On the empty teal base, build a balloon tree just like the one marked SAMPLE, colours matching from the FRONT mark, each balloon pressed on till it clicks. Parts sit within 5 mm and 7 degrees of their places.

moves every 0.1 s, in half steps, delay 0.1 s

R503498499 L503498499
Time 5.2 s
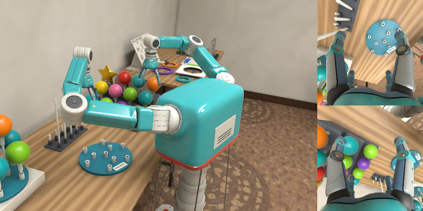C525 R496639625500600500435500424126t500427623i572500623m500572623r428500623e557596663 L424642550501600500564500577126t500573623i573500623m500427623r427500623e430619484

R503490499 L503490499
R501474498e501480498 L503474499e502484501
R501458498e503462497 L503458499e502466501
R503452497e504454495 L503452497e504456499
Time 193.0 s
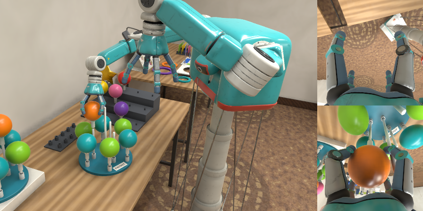C525 R436648535499593462575475438081t500450623i546500623m500545623r452500623e483581608 L498569438500600500475500597126t500573623i573500623m500427623r427500623e555547407

R502520501i478498496r522498497
R502516501i478498496r522498497
R502514501i478498496r522498497
R502512501i478498496r522498497
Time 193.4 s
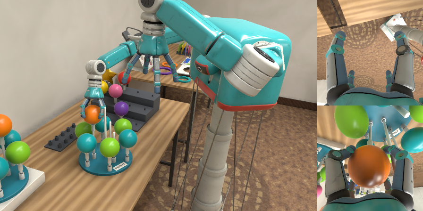C525 R436652535499593462575475438081t500450623i546500623m500545623r452500623e484584607 L498569438500600500475500597126t500573623i573500623m500427623r427500623e555547407

R502510501i478498496r522498497
Ri478497496r522497497
Ri478497497r522497497
R504494501i478497497r522497497
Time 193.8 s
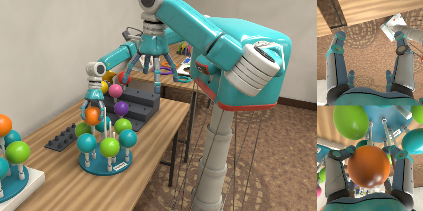C525 R436654535499593462575475438081t500450623i546500623m500545623r452500623e484585606 L498569438500600500475500597126t500573623i573500623m500427623r427500623e555546407

R504486501i478497497r523497497
R502482501i478497496r522497497
R502482501i478497496r522497497
R502486501i478497496r522497497
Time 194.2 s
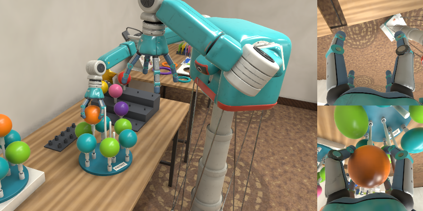C525 R436652535499593462575475438081t500450623i546500623m500545623r452500623e484584607 L498569438501600500475500597126t500573623i573500623m500427623r427500623e555547407

Ri478497496r522497497
Ri478497496r522497497
Ri478497496r522497497
R502498501i478497496m499480496r522497497
R502506501i478497496m499480496r522497497
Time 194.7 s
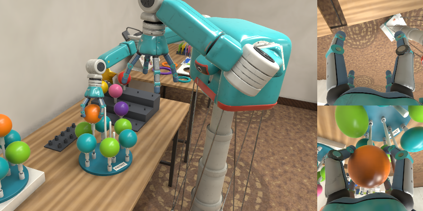C525 R436651535499593462575475438081t500450623i546500623m500545623r452500623e484583607 L498569438500600500475500597126t500573623i573500623m500427623r427500623e555547407

R502512501i478497496m499479496r522497497
R500512500i478497496m499480497r522497497
R501508498i478497496m499480497r522497497
R503504499i478497496m499480497r522497497
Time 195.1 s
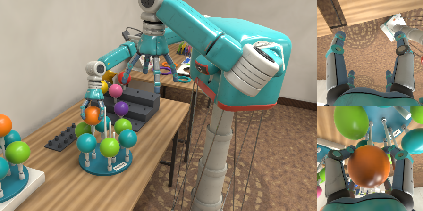C525 R436654535499593462575475438081t500450623i546500623m500545623r452500623e484584606 L498569438500600500475500597126t500573623i573500623m500427623r427500623e555547407

Ri478497496m499479496r522497497
Ri478497496m499479496r522497497
Ri478497497m499480497r522497497
Rt500511499i484497498m499484498r517497498
R501498503t500504500i494499500m500495500r506499500
Rt500499500i501500500m500501500r499500500
R502498501t500498500i502500500m500502500r498500500
Rt500497500i503500500m500503500r497500500
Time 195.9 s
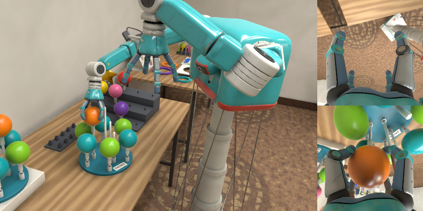C525 R436654535499593462575475438086t500448623i548500623m500547623r450500623e484585606 L498569438500600500475500597126t500573623i573500623m500427623r427500623e555547407

Rt500496500i504500500m500504500r496500500
R502496501t500489500i513500500m500514500r489500500
R502494501i513500500m500514500r489500500
R501490503
R502482507501500498500
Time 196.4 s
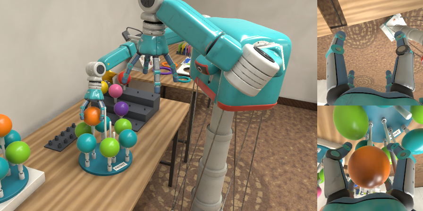C525 R436654535499593462575475438105t500439623i558500623m500558624r441500623e484585606 L498569438500600500475500597126t500573623i573500623m500427623r427500623e555547407

R502472511499500496500
R502464513499500496500
R502458518
R504444529500496500500
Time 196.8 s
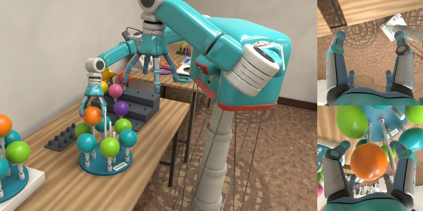C525 R436649537502593462574474438112t500437623i562500623m500562623r438500623e484582608 L498569438500600500475500597126t500573623i573500623m500427623r427500623e555547407

R507434545500492500500
R511446559500480500500
R514468567500470500500
R514488562500466500500
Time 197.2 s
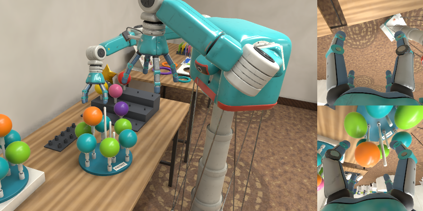C525 R438637548505593463580474447112t500437623i562500623m500562623r438500623e483575623 L498569438500600500475500597126t500573623i573500623m500427623r427500623e555547407

R513500553500466500500
R512506549501464498500
R513508547500464500500
R511508546500466500500
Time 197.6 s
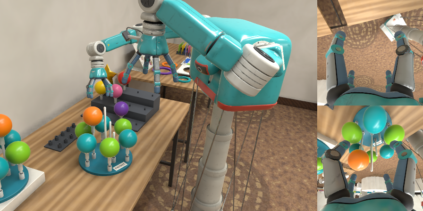C525 R440637559514593465590474466112t500437623i562500623m500562623r438500623e484575627 L498569438500600500475500597126t500573623i573500623m500427623r427500623e555547407

R511510546500466500500
R509510546500466500500
R509508546500464500500
R509508546500464500500
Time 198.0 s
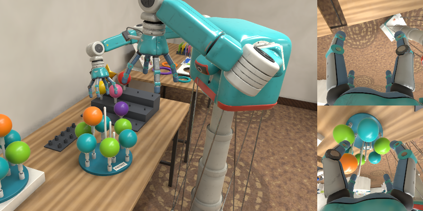C525 R442640569523593470596474491112t500437623i562500623m500562623r438500623e485576630 L498569438500600500475500597126t500573623i573500623m500427623r427500623e555547407

R509510546500466500500
R509510546500466500500
R509508546500466500500
R506508547500464500500
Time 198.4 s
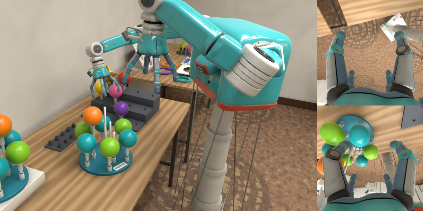C525 R444642579530592477595473517112t500437623i562500623m500562623r438500623e486577633 L498569438500600500475500597126t500573623i573500623m500427623r427500623e555547407

R506508547500464500500
R506508547502466501500
R505508546501466503500
R503508546499466502500
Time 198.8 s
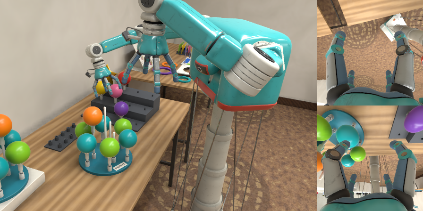C525 R445644590535593486587473542112t500437623i562500623m500562623r438500623e486577634 L498569438500600500475500597126t500573623i573500623m500427623r427500623e555547407

R504508548500466500500
R504508548500464500500
R503506546500464500500
R503506546500466500500
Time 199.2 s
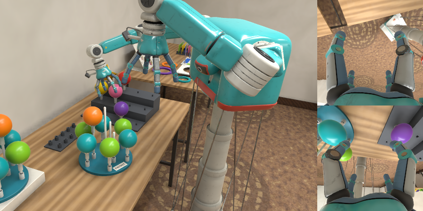C525 R446647600537593495573474563112t500437623i562500623m500562623r438500623e487577636 L498569438500600500475500597126t500573623i573500623m500427623r427500623e555547407

R502506547500466500500
R502508547500466500500
R500506547500464500500
R500506547499464502500
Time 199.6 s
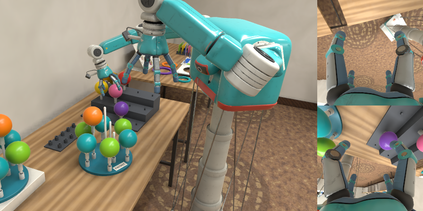C525 R446649611538593505554474580112t500437623i562500623m500562623r438500623e488577638 L498569438500600500475500597126t500573623i573500623m500427623r427500623e555547407

R500506547499466502500
R500506547500466500500
R500506547500466500500
R500506547502466501500
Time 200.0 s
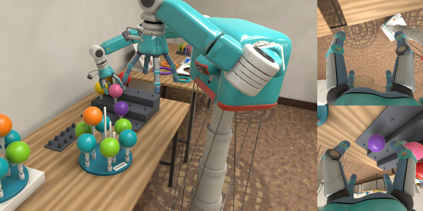C525 R445651621535593515530474592112t500437623i562500623m500562623r438500623e489576642 L498569438500600500475500597126t500573623i573500623m500427623r427500623e555547407

R501508545502464501500
R500508547499464502500
R500508547499466502500
R500506547500466500500
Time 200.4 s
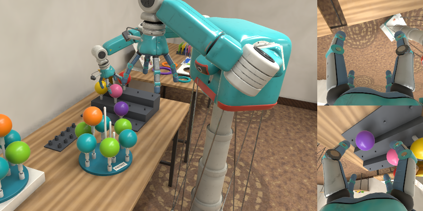C525 R445653633528593525502474596112t500437623i562500623m500562623r438500623e492575647 L498569438500600500475500597126t500573623i573500623m500427623r427500623e555547407

R500506547500466500500
R500508547500466500500
R500510547500466500500
R499510551500464500500
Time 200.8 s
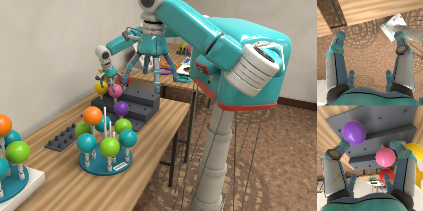C525 R444655642522593531480474594112t500437623i562500623m500562623r438500623e493575651 L498569438500600500475500597126t500573623i573500623m500427623r427500623e555547407

R500512553499464502500
R500520566499468502500
R499528572500472500500
R500532559500482500500
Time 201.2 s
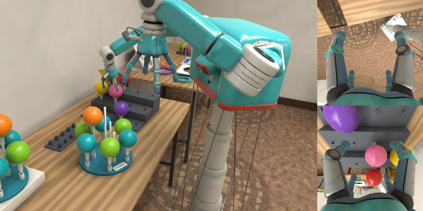C525 R444660657512593536453474584112t500437623i562500623m500562623r438500623e498575657 L498569438500600500475500597126t500573623i573500623m500427623r427500623e555547407

R502530541500492500500
R503518520
hold
hold
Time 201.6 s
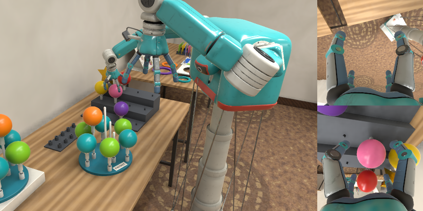C525 R444665664510593536448474581112t500437623i562500623m500562623r438500623e499578658 L498569438500600500475500597126t500573623i573500623m500427623r427500623e555547407

hold
R501516509t500506500i495500500m500495500r505500500
R500536519
R503544520i495500500m500495500r505500500
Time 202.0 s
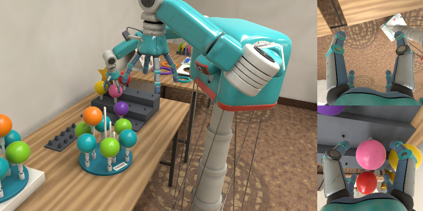C525 R444668666510593536448474581107t500440623i560500623m500560623r440500623e499579657 L498569438500600500475500597126t500573623i573500623m500427623r427500623e555546407

R504540518t500503500i495500500m500495500r505500500
R505532515i495500500m500495500r505500500
R505522510t500498500i495500500m500495500r505500500
R502512505t500496500i495500500m500495500r505500500
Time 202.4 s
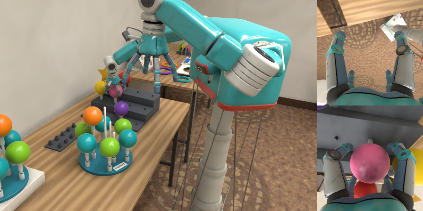C525 R444677669510593536448474581097t500444623i555500623m500555623r445500623e499586653 L498569438500600500475500597126t500573623i573500623m500427623r427500623e555547407

R501502503i495500500m500495500r505500500
Ri495500500m500495500r505500500
Ri495500500m500495500r505500500
Ri495500500m500495500r505500500
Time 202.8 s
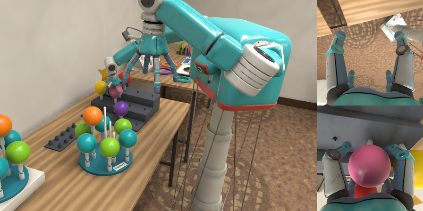C525 R444678670510593536448474581096t500440623i550500623m500549623r450500623e499587653 L498569438500600500475500597126t500573623i573500623m500427623r427500623e555547407

Ri499500500m500495500r501500500
Rt500502500m500499500
Rt500510501i493500500m500494500r507500500
Rt500516500i485500499m500486499r515500499
Rt500519500i477500497m500478497r523500497
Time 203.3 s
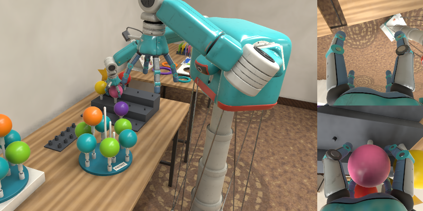C525 R444678670510593536448474581088t500445624i549500623m500546623r451500623e499587653 L498569438500600500475500597126t500573623i573500623m500427623r427500623e555547407

Rt500514499i477500497m500479496r523500497
R502496501i477500496m500479496
R502484501
R501470498499500502500
R503454491r523500496
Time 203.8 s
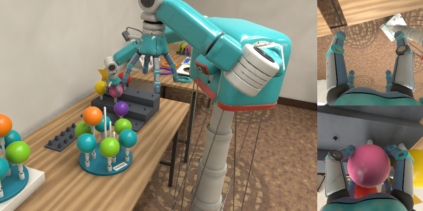C525 R444676670510593536448474581082t500449623i547500623m500544623r453500623e499585655 L498569438500600500475500597126t500573623i573500623m500427623r427500623e555547407

R506444479500498500500
R511440453500490500500
R516442425500482500500
R518446415500474500500
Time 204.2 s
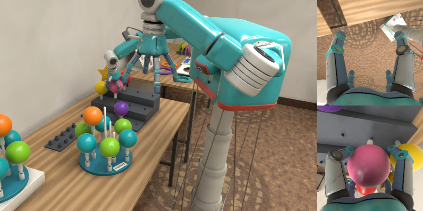C525 R445666664508593536446473580082t500449623i547500623m500544623r453500623e500577659 L498569438500600500475500597126t500573623i573500623m500427623r427500623e555547407

R519452413500468500500
R519458413501466498500
R518460415501466498500
R518460415498466499500
